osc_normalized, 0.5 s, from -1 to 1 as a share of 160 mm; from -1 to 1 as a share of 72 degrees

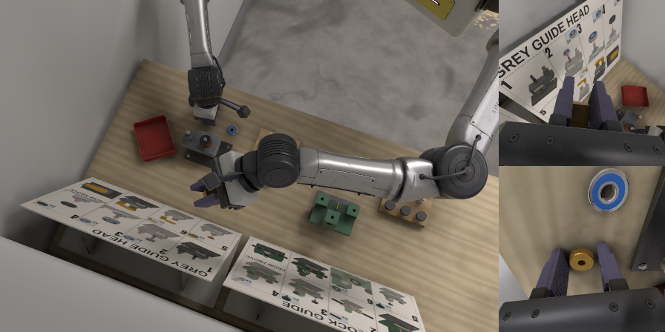R 541 -207 13, 0 0 -100, 84 54 0, 38. L 750 25 321, 72 -42 -56, -51 -86 0, 22. Camera 859 267 1237, -22 -23 -95, -71 71 0

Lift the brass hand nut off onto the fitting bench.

[0.018, 0.027, 0.227, 0.099, -0.033, -0.138, 0.18, 0.000, 0.000, 0.000, 0.000, 0.000, 0.000, 0.99]
